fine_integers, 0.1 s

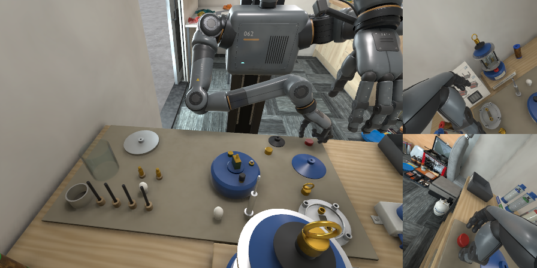R 358 190 47, 0 0 -100, 27 96 0, 48, tips 17 14 124, 26 79 125, 6 79 125, -13 40 66. L 601 80 339, 0 0 -100, -100 0 0, 96, tips 17 13 122, 29 -106 123, 6 -107 125, -18 -107 121. Base. Camera 952 -176 562, -75 -7 -66, -8 100 -2
35786,19015,4706,4198,31092,-8,4791,1665,1432,12370,2644,7867,12472,560,7880,12469,-1313,4044,6634,60106,7959,33928,22205,-22213,-11,9600,1687,1264,12196,2906,-10597,12349,560,-10689,12459,-1799,-10703,12099,0,0,0

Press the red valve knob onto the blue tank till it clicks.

35717,19138,3092,4200,31091,10,3677,1765,2432,12270,2644,7366,12472,560,7380,12369,-1336,4075,6619,60105,7949,33930,22203,-22215,-8,9600,1685,1263,12196,2906,-10597,12349,560,-10689,12459,-1799,-10703,12099,-3,0,-3
